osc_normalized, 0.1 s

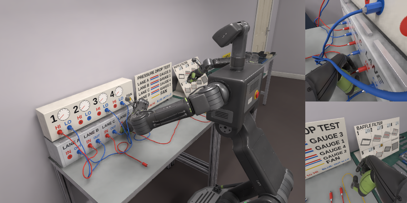R 491 -304 189, 35 47 -81, 71 -69 -9, 4, tips 17 33 107, 18 61 108, 6 43 74, -10 40 66, -22 39 59. L 576 271 32, 47 -22 -85, 1 -97 26, 10, tips 17 -29 107, 18 -65 107, 7 -44 73, -10 -41 64, -21 -39 59. Base. Camera -333 972 738, 62 -66 -42, -74 -66 -6

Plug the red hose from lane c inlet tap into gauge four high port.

[0.000, 0.000, 0.000, 0.000, 0.000, 0.000, 0.91, 0.000, 0.000, 0.000, 0.000, 0.000, 0.000, 0.000, 0.000, 0.000, 0.000, 0.000, 0.000, 0.000, 0.000, 0.000, -0.045, -0.004, 0.007, 0.000, 0.000, 0.000, 0.80, 0.000, 0.000, 0.000, 0.000, 0.000, 0.000, 0.000, 0.000, 0.000, 0.000, 0.001, 0.011, 0.000, 0.000, 0.000, 0.000, 0.000, 0.000]
